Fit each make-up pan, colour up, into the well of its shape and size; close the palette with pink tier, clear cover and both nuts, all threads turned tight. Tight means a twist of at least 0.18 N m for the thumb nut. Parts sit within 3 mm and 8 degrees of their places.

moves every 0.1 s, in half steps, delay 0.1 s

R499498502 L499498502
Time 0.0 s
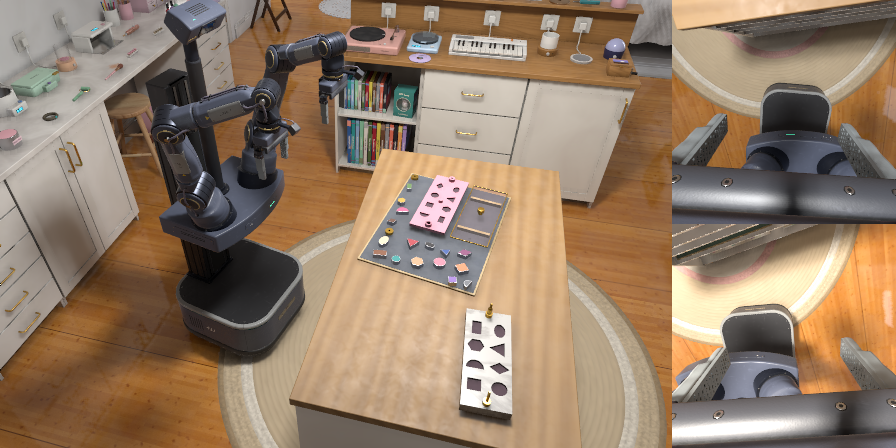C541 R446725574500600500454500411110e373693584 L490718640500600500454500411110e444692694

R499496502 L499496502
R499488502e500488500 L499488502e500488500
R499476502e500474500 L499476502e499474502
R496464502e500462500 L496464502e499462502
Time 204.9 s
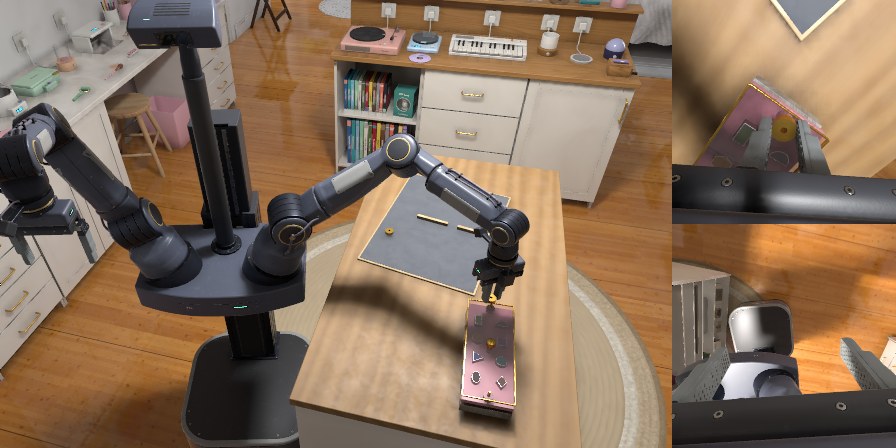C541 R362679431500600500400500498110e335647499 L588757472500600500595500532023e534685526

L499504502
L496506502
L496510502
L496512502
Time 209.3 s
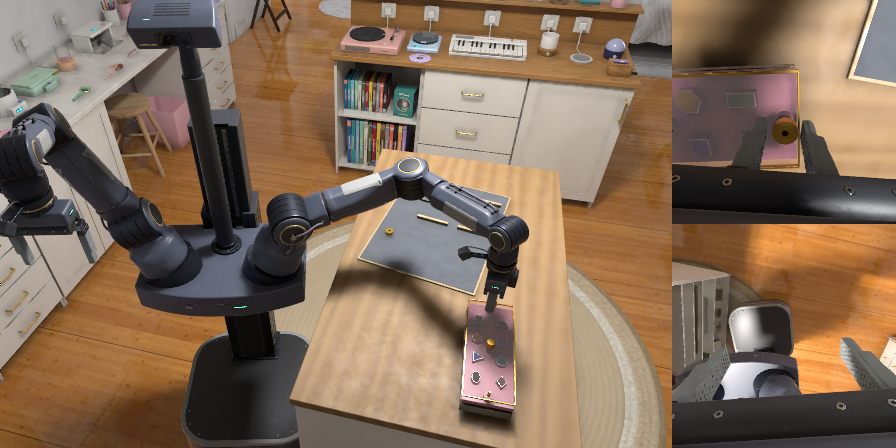C541 R361679431500600500400500498110e335647499 L588759471500600500536500593032e541706534

hold
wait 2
L498498503500456500500
L498498503500410500500e500500500
L499498502500392500500
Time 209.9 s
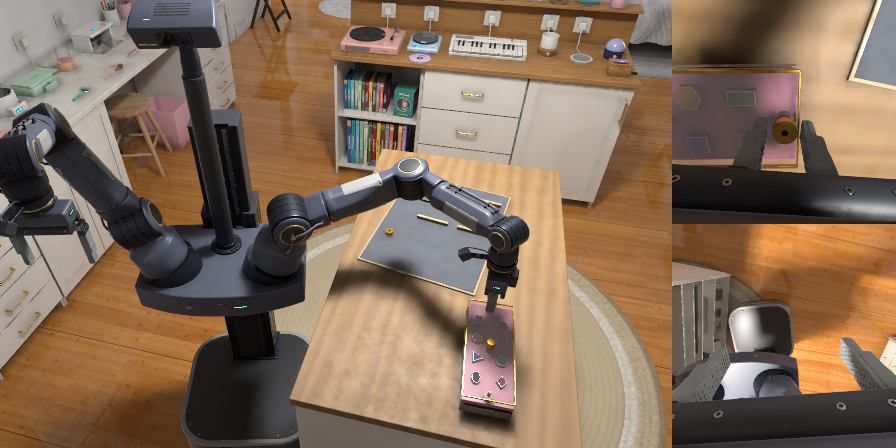C541 R362679431500600500400500498110e335647499 L588760471500600500515500599032e541706534

L499498502500390500500
L499496502500390500500
L497498501500392500500
L499498502500390500500
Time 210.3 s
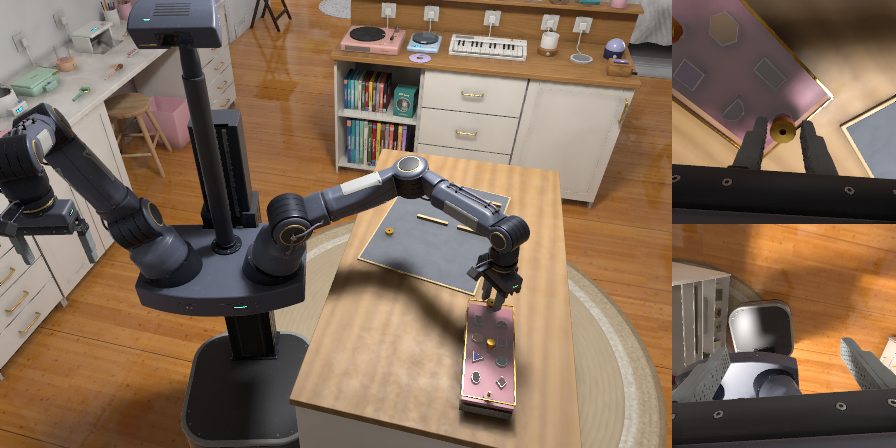C541 R361679431500600500400500498110e335647499 L588759471500600500439500579032e541704533

L499498502500392500500
L499498502501392498500
L497498501500390500500
L497498501498390499500e498494499
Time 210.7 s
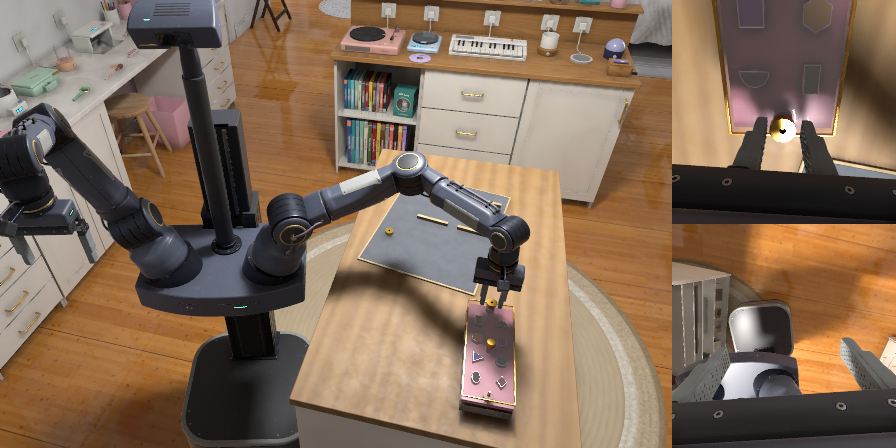C541 R362679431500600500400500498110e335647499 L588760471500600500401500511032e540701532

L499498502500388500500
L498498503500390500500
L499496502500390500500
L499496502500392500500
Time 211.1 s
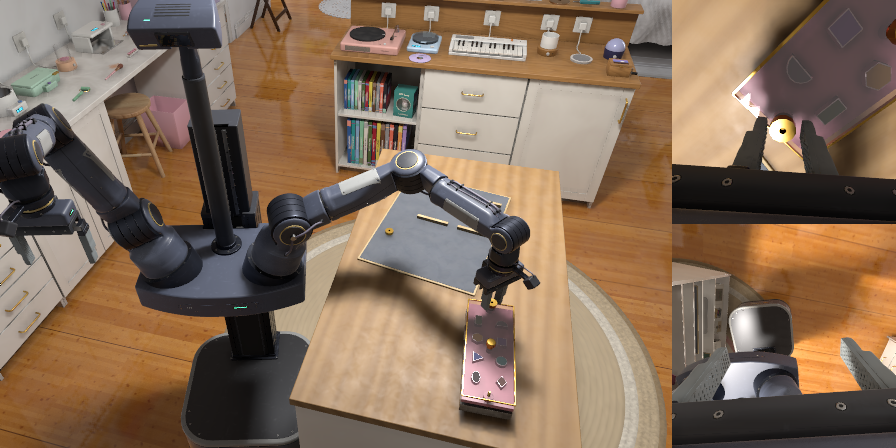C541 R362679431500600500400500498110e335648499 L588760471500600500424500435032e539698532

L499498502500392500500
L497498501498388499500
L497498501498392499500
L498498503500390500500
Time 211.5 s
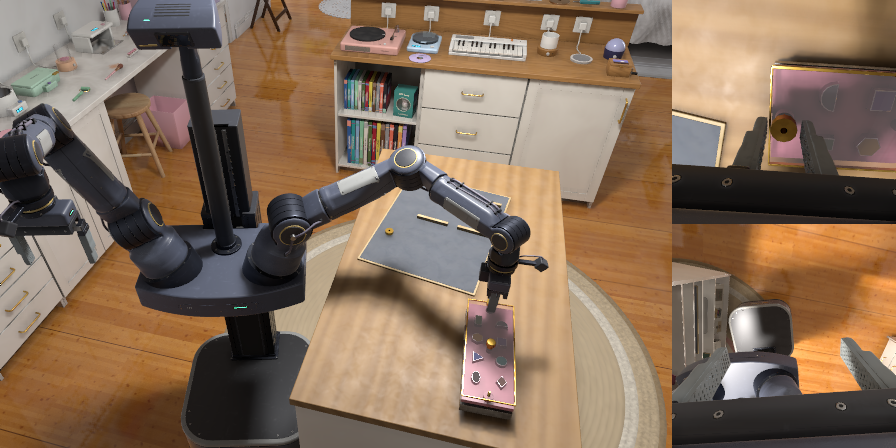C541 R362679431500600500400500498110e335648499 L589760471500600500494500400032e538695531

L499498502500390500500
L500496500500390500500
L497496501500392500500
L498498503498390499500
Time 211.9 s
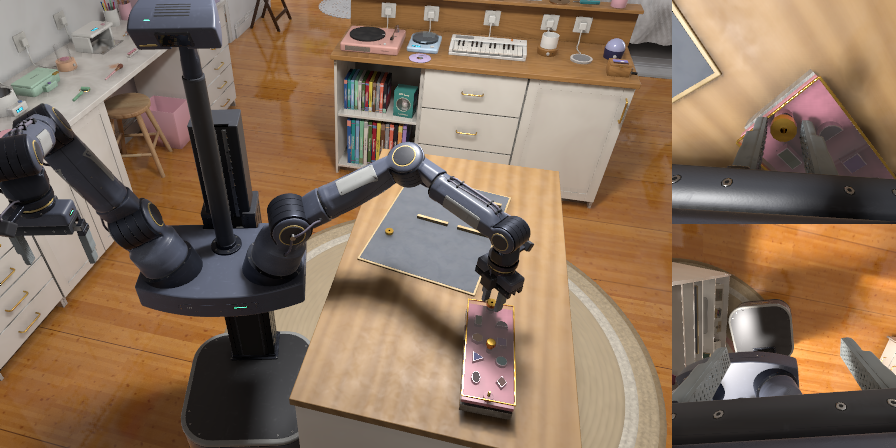C541 R362679431500600500400500498110e335648499 L589760471500600500568501426032e537691529

L498498503499388497500
L498498503500392500500
L498496499500394500500
L499496502500414500500
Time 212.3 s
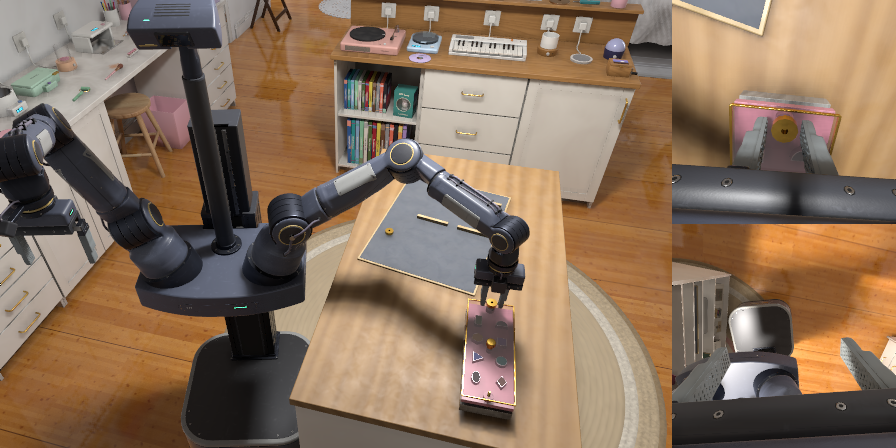C541 R362679431500600500400500498110e335648499 L589760471500600500600500508032e535688527

L499498502500436500468
L497498501498462499500
L497496501498480499500
hold
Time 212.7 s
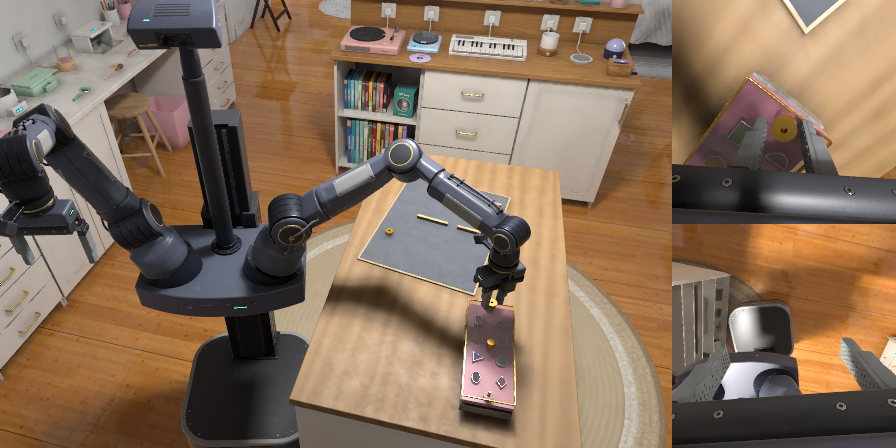C541 R362679431500600500400500498110e335648499 L589760471500600500592500540024e534686526

hold
hold
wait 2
L498498503500544500500
L498498503500590500500
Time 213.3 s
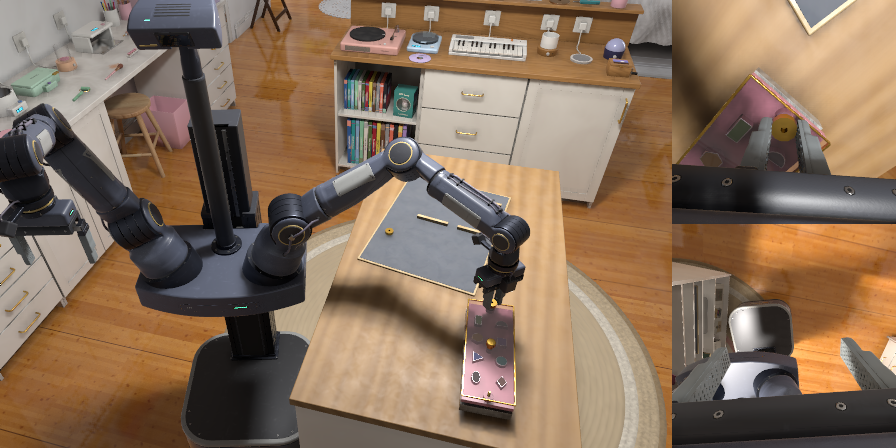C541 R362679431500600500400500498110e335648499 L589760471500600500593500537023e535687526

L498498503500608500500
L498498503500610500500
L499498502500608500500
L499498502501610498500
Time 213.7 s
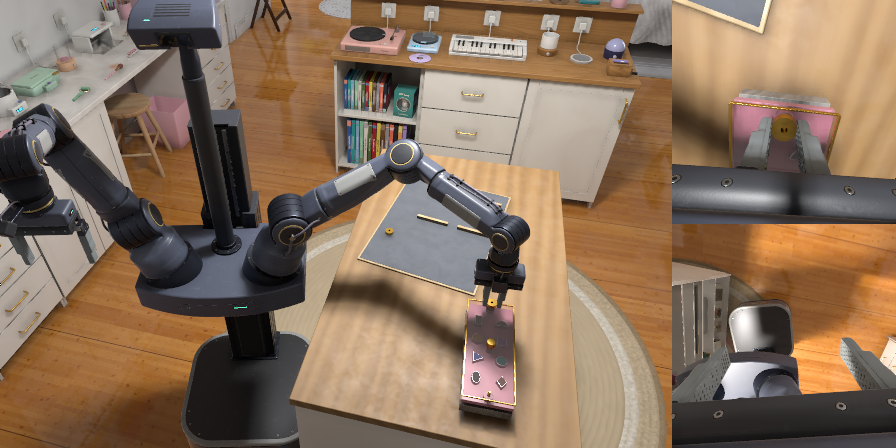C541 R361679431500600500400500498110e335648499 L589760471500600500592500461023e536690528

L499498502501610498500
L499498502500612500500
L501498503500610500500
L501498503500610500500
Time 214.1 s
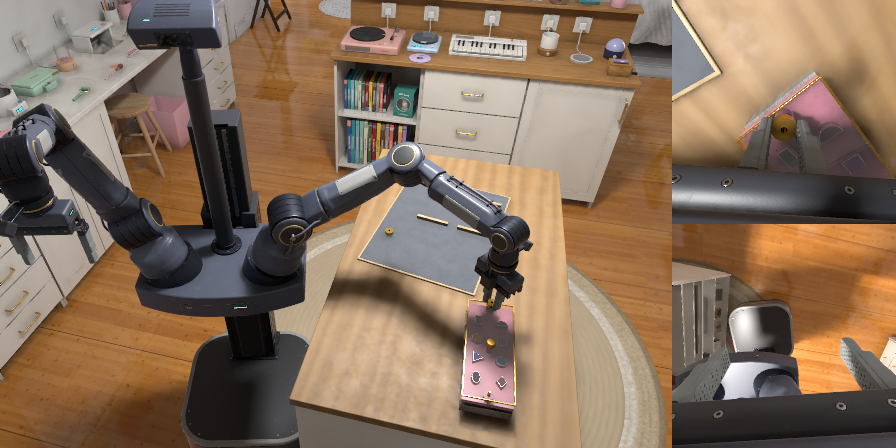C541 R361679431500600500400500498110e335648499 L589760471500600500536500407023e537694530

L502498501500612500500
L500498500500610500500
L500498500500608500500
L500498500498610499500
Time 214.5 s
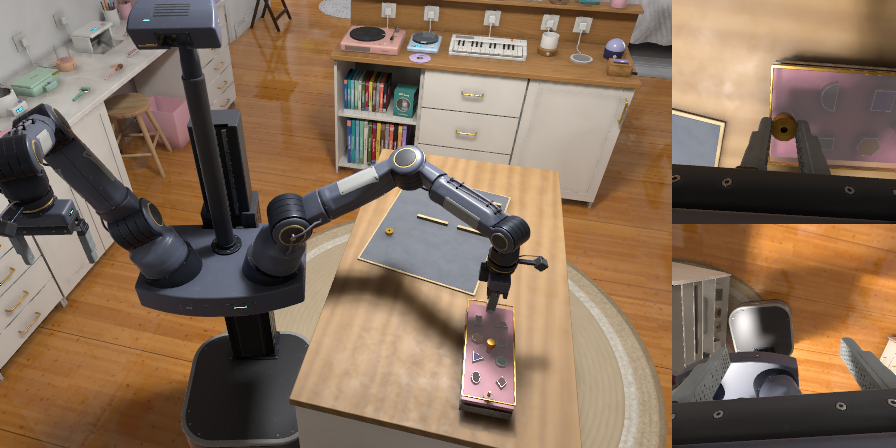C541 R361679431500600500400500498110e335648499 L589760471499600500456500410023e539697531

L500498500498608499500
L500498500498612499500
L500498500498608499500e507520504
L498498499500610500500
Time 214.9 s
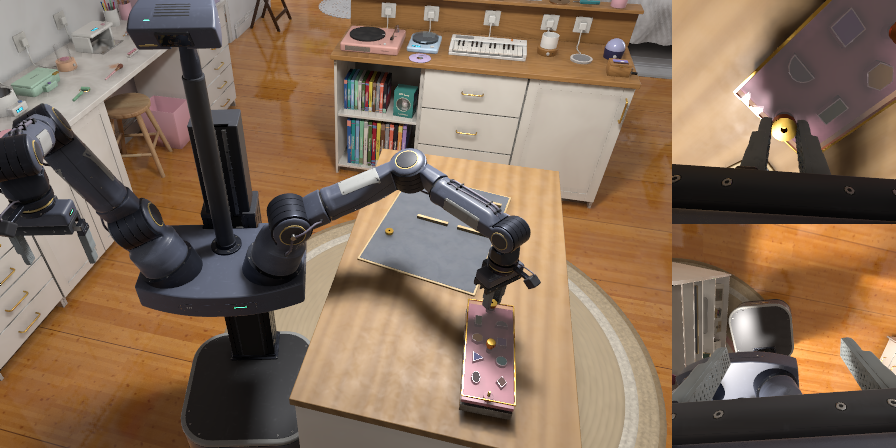C541 R361679431500600500400500498110e335648499 L589760471500600500402500478023e540701532

L498498499500612500500
L498498499498612499500
L498498499498608499500
L498498499500610500500
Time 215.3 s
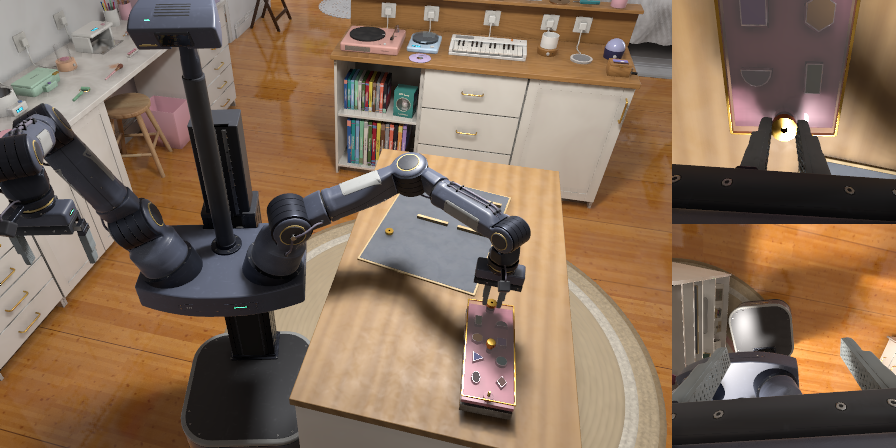C541 R362679431500600500400500498110e335648499 L589760471500600500412500548023e540703533

L497498498500610500500
L497498498500610500500
L496498500499610502500
L496498500499608502500e504516500
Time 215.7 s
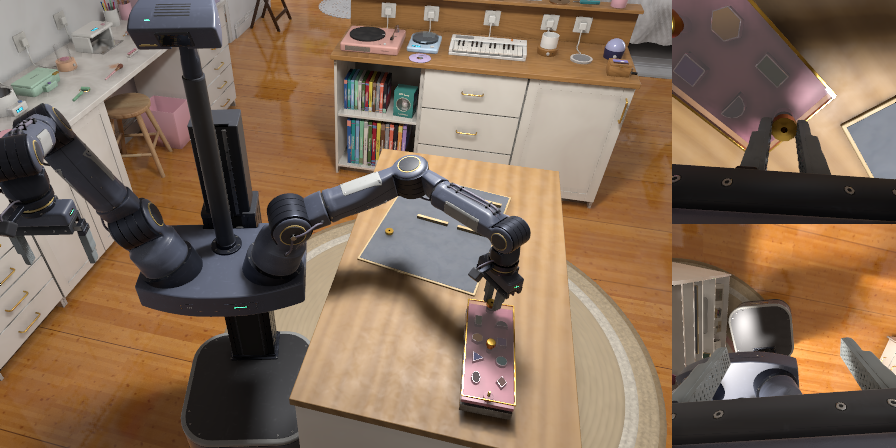C541 R362679431500600500400500498110e335648499 L589760471500600500474500597023e541705533

L496498500500586500500
L497498501500564500510
L497498501500538500509
L497498501500520500500
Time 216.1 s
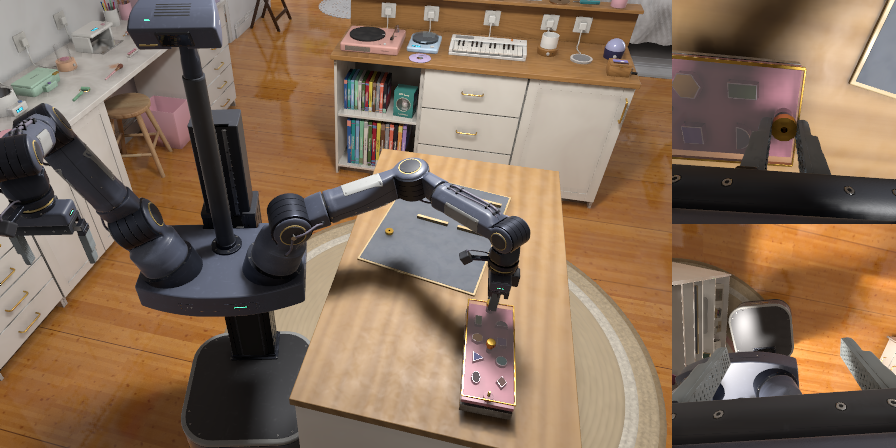C541 R361679431500600500400500498110e335648499 L589760471500600500531500595023e541707533

hold
hold
hold
hold
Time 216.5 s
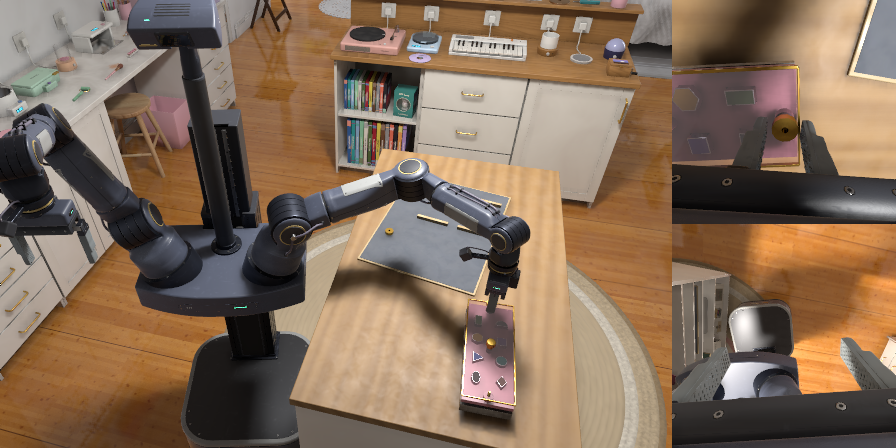C541 R361679431500600500400500498110e335648499 L589760471500600500536500593032e541707533

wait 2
L496498502500456500500
L496498502500410500500
L499496502500390500500e498494499
L499496502500392500500
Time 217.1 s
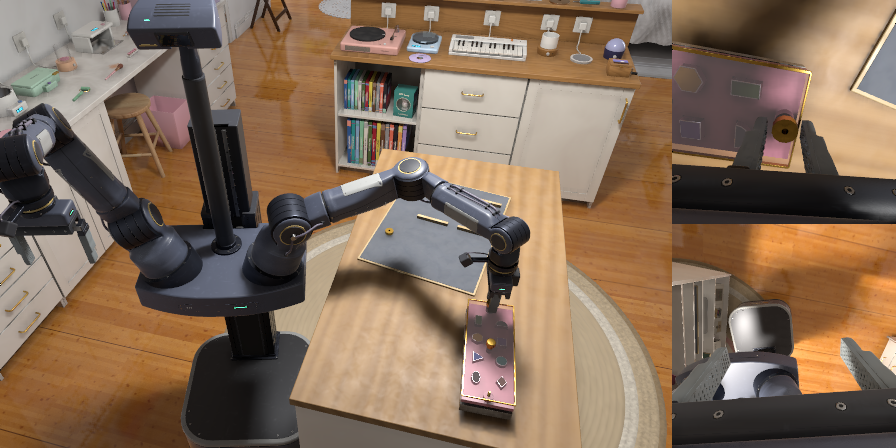C541 R361679431500600500400500498110e335648499 L589760471500600500495500600032e541706533

L499498502500390500500
L498498503498390499500
L496498502498390499500
L499498502500390500500
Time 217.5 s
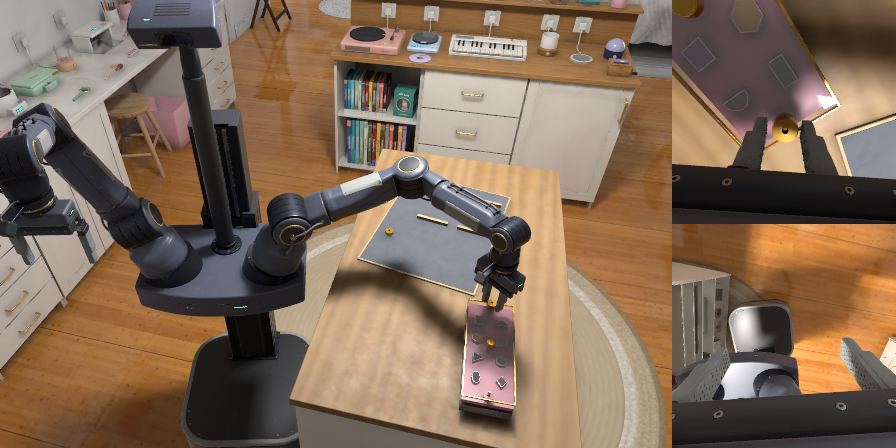C541 R362679431500600500400500498110e335647499 L589760471500600500424500565032e540703533

L499498502500392500500
L499498502500390500500e498496499
L496496502500388500500
L497498501500392500500
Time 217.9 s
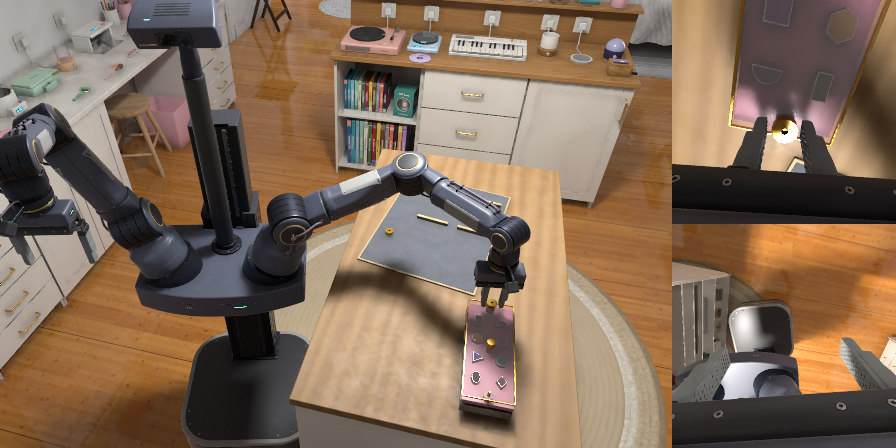C541 R362679431500600500400500498110e335647499 L589760471500600500400500490032e540701532

L497498501500390500500
L499498502500392500500
L499496502498390499500
L497496501498392499500
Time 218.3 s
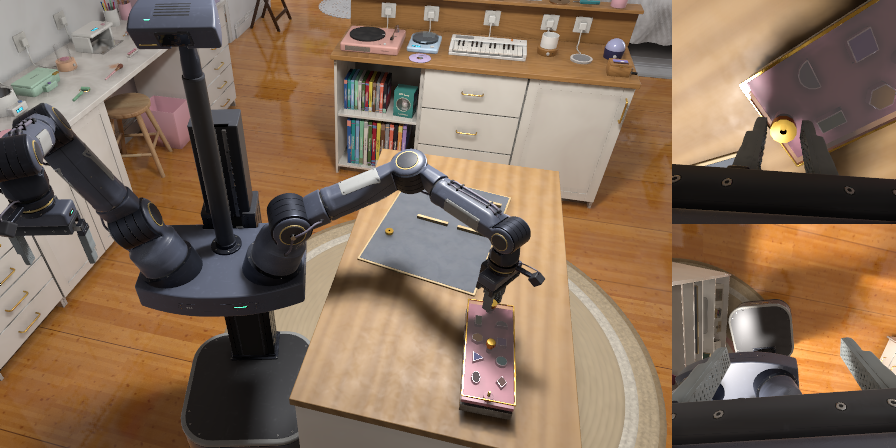C541 R361679431500600500400500498110e335647499 L589760471500600500439500421032e539698531

L498498503500392500500
L499498502500392500500
L499498502500390500500
L496498502500390500500
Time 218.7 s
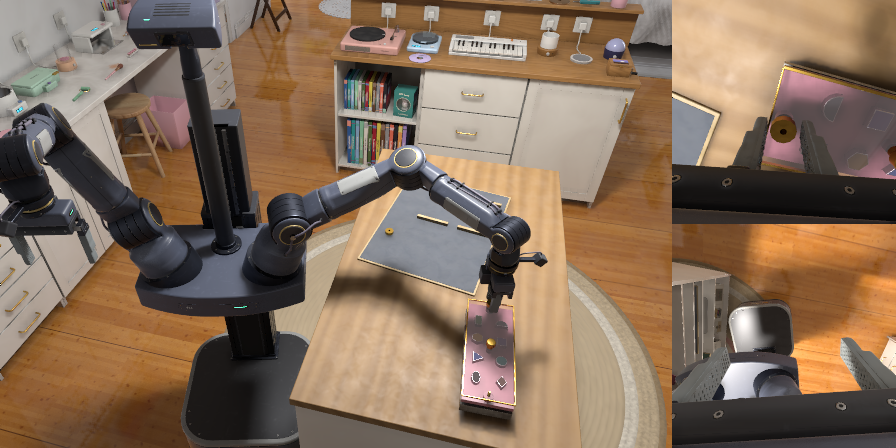C541 R362679431500600500400500498110e335647499 L589760471500600500515500401032e538694530

L496496502498392499500
L499496502498392499500
L498498503500388500500
L499498502500390500500
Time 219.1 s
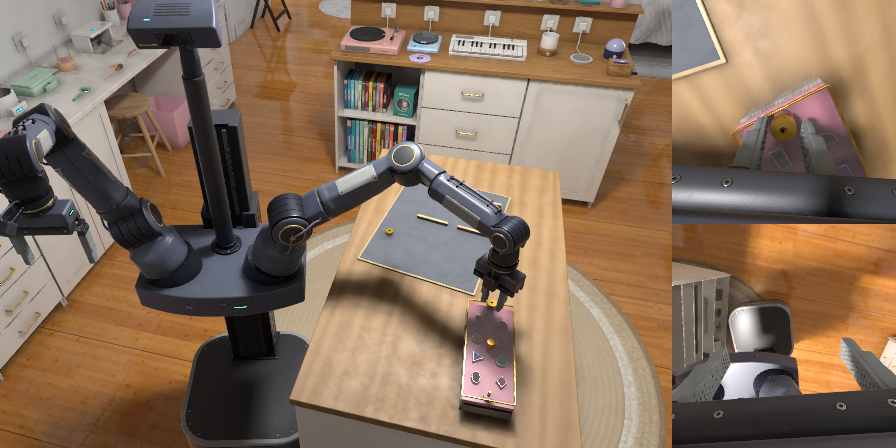C541 R361679431500600500400500498110e335647499 L589760471500600500582500443032e536691528

L497496501500392500500
L497498501498394499500
L499498502499414497500
L498498503500436500468
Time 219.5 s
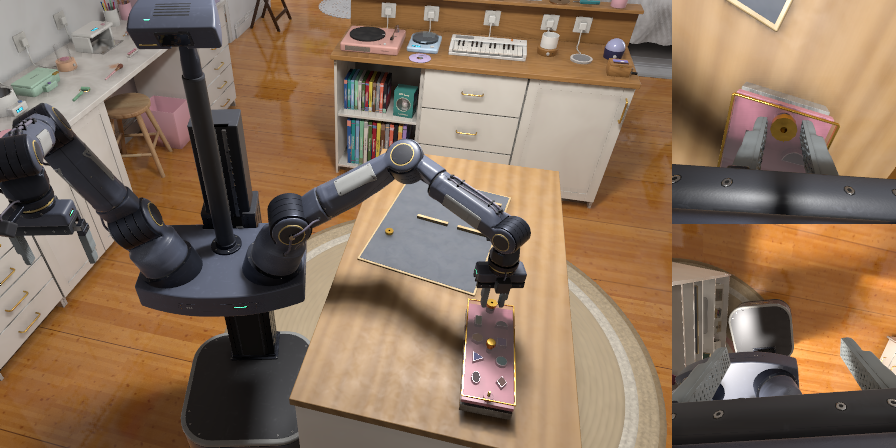C541 R362679431500600500400500498110e335647499 L589760471500600500597500523032e535687527

L499496502500462500500
L497496501500480500500
hold
hold
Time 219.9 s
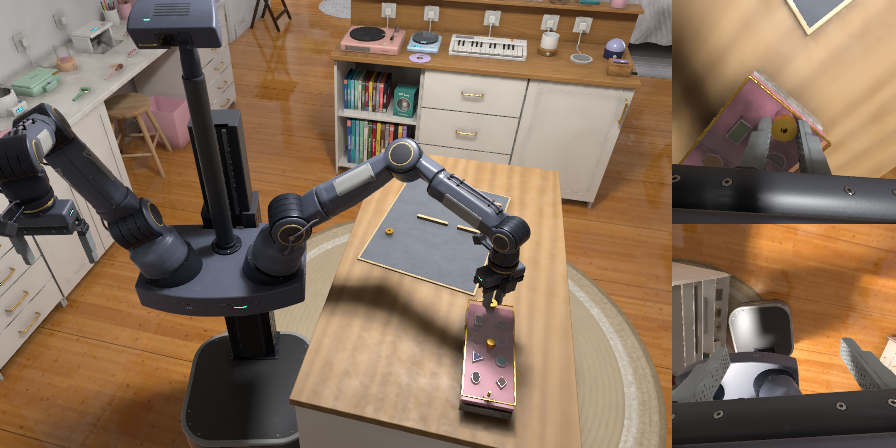C541 R362679431500600500400500498110e335647499 L589760471500600500591500541023e535687526

hold
hold
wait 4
L497496501500544500500
L497496501500590500500
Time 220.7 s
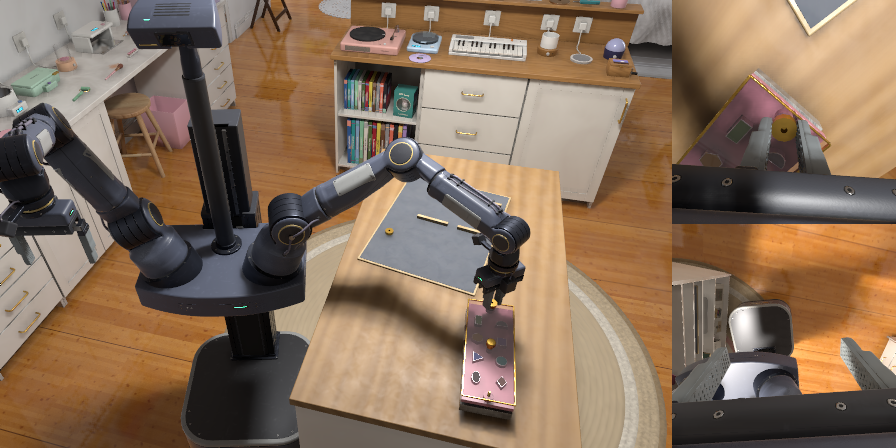C541 R362679431500600500400500498110e335647499 L589760471500600500596500529023e535687526

L497496501500608500500
L497496501500610500500
L497496501500610500500
L497496501500610500500
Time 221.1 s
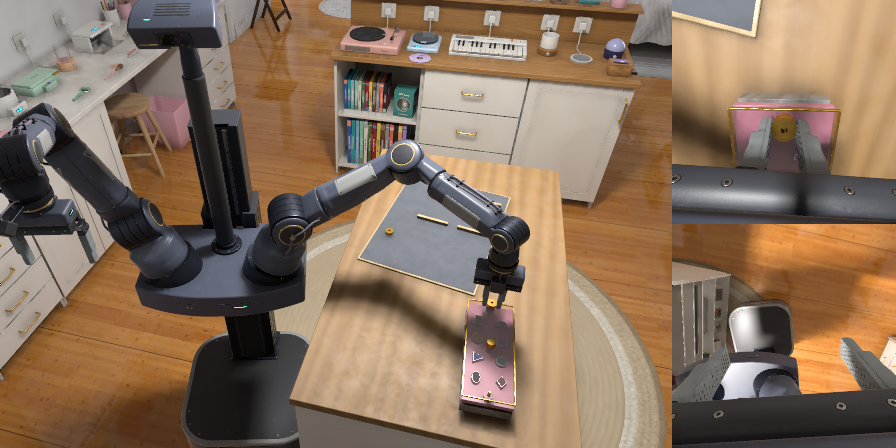C541 R362679431500600500400500498110e335647499 L589760471500600500588500452023e536691528

L499498502499610502500
L499498502499610502500
L499496502500610500500
L500496500500608500500
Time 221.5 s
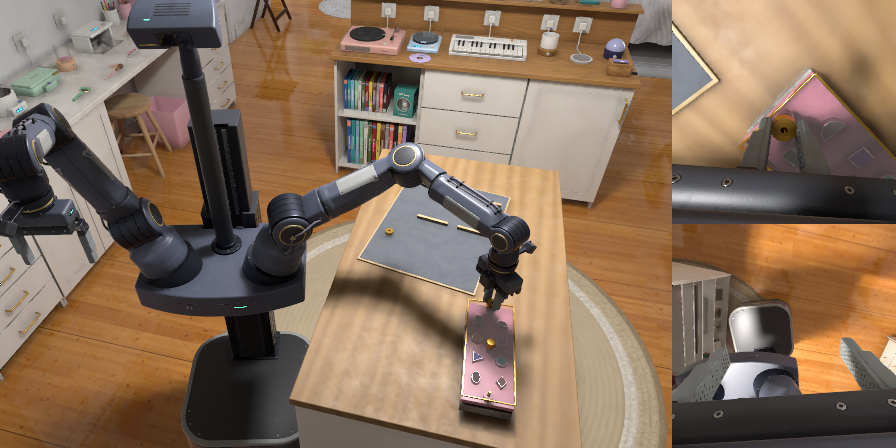C541 R361679431500600500400500498110e335647499 L589760471500600500526500403023e538694530

L498496499500610500500
L498498499500610500500
L498498499500610500500
L498498499500612500500
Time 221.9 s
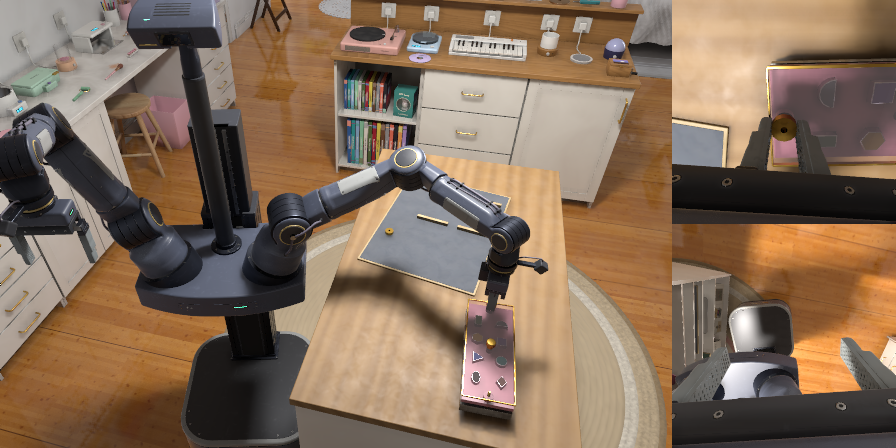C541 R362679431500600500400500498110e335647499 L589760471500600501447500415023e539697531

L498498499500608500500e507522504
L498498499500608500500
L498498499498608499500
L498498499499608502500
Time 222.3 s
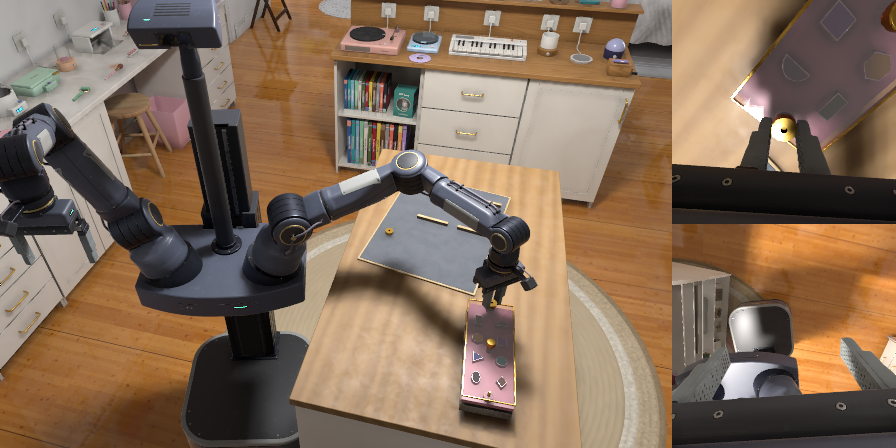C541 R362679431500600500400500498110e335647499 L589760471500600501402500478023e540701532

L497498498499612502500
L497496498499612502500
L497498498499608502500
L497498498499610502500
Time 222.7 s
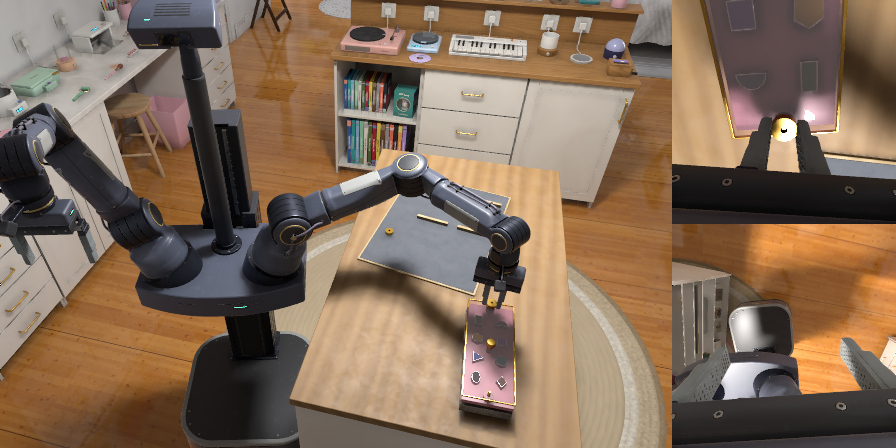C541 R362679431500600500400500498110e335647499 L589760471500600501423500564023e540703533

L497498498499610502500
L497498498499610502500
L497498498500610500500e503518502
L496498500500608500500
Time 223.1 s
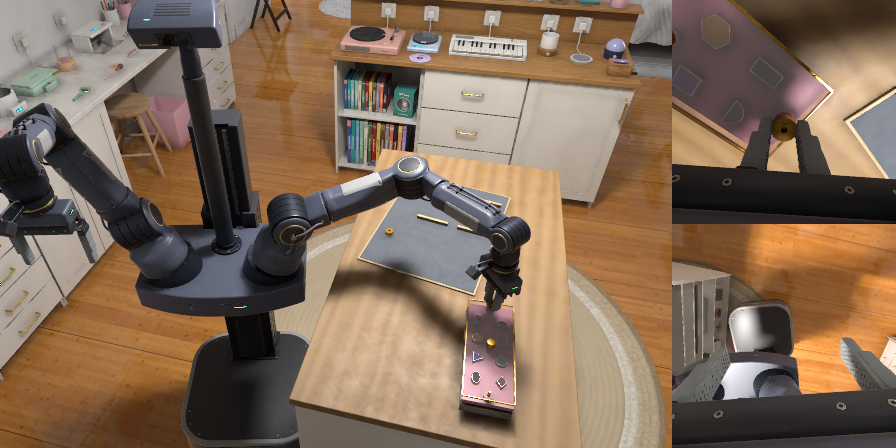C541 R362679431500600500400500498110e335648499 L589760471500600501483499599023e541706533

L496498500499588502500
L496498500499564502510
L496498500499538502509
L496498500500520500500
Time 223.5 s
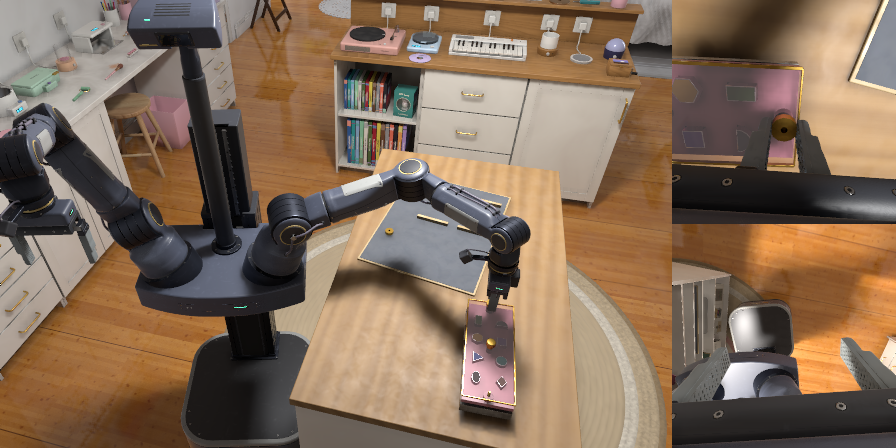C541 R362679431500600500400500498110e335648499 L589760471500600500533500594023e541707533

hold
L497498501499502502500
L499498502
hold
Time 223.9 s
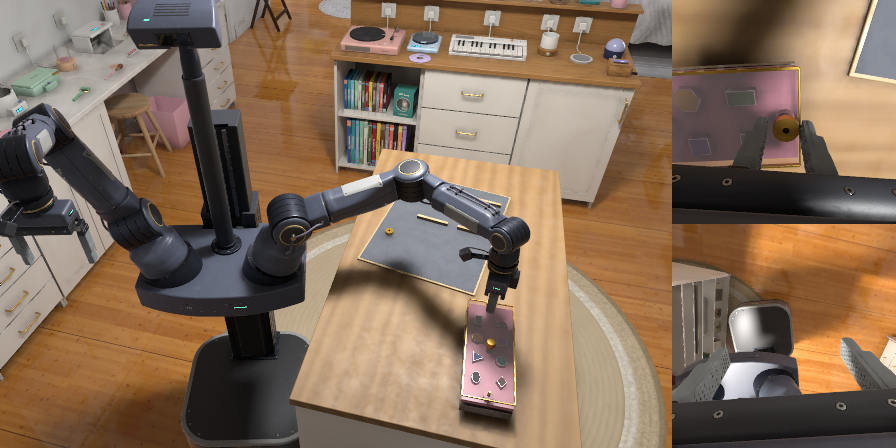C541 R361679431500600500400500498110e335648499 L589760471500600500536500593032e542708533

hold
hold
hold
L498498503
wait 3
L499498502501456498500
L499498502501410498500
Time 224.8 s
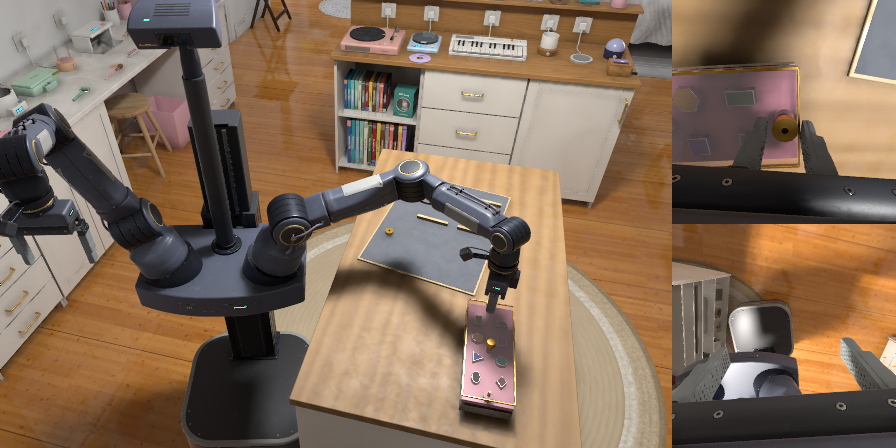C541 R362679431500600500400500498110e335648499 L589760471500600500532500595032e541707533

L497498501498392499500
L498498503498390499500e499496502
L498498503500390500500
L499498502500390500500
